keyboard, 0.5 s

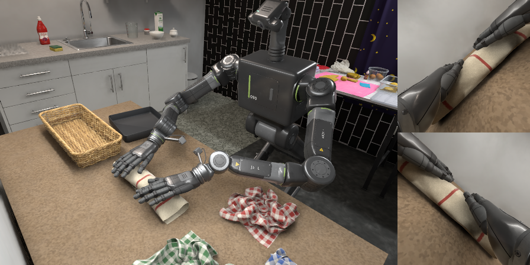R -197 610 718, -24 88 -41, -46 -47 -75, 29, tips 55 104 74, 27 143 96, 4 153 102, -17 145 98, -40 123 85. L -93 610 601, -44 88 -19, 80 48 37, 28, tips 55 -104 74, 27 -142 100, 4 -153 102, -18 -145 98, -40 -123 85. Base. Camera 603, 2 50 87, 100 -4 0

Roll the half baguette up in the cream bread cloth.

R> a13 r1 s12 z3 thumb 1 -1 2 L> a13 r2 s12 z2 thumb 3 1 1 index 0 0 2
